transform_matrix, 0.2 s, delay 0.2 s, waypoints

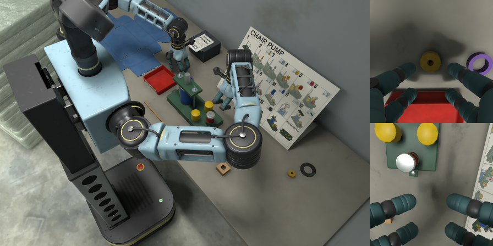R 453 -180 160, 0 0 -100, 99 16 0, 29, tips 19 -22 109, 19 23 109, -19 23 109, -19 -22 109. L 458 180 38, 0 0 -100, 11 -99 0, 36, tips 18 26 131, 19 -26 131, -19 -26 131, -19 26 131. Base. Camera -36 -631 999, 30 46 -83, 84 -54 0
right matrix: -0.164 0.986 -0.004 0.453 0.986 0.164 0.003 -0.180 0.004 -0.003 -1.000 0.160; gripper: 0.029; thumb: 0.019 -0.022 0.109; index: 0.019 0.023 0.109; middle: -0.019 0.023 0.109; ring: -0.019 -0.022 0.109
left matrix: 0.994 0.105 -0.004 0.458 0.105 -0.994 -0.002 0.180 -0.004 0.002 -1.000 0.038; gripper: 0.036; thumb: 0.018 0.026 0.131; index: 0.019 -0.026 0.131; middle: -0.019 -0.026 0.131; ring: -0.019 0.026 0.131
base: 0.000 0.000 0.000

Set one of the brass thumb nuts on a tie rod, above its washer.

right matrix: -0.163 0.987 0.000 0.453 0.987 0.163 -0.005 -0.179 -0.005 -0.001 -1.000 0.160; gripper: 0.030; middle: -0.019 0.023 0.108; ring: -0.019 -0.023 0.109
left matrix: 0.995 0.095 -0.003 0.457 0.095 -0.995 -0.003 0.181 -0.003 0.002 -1.000 0.021; gripper: 0.029; thumb: 0.019 0.021 0.130; index: 0.019 -0.019 0.130; middle: -0.019 -0.019 0.130; ring: -0.019 0.019 0.130
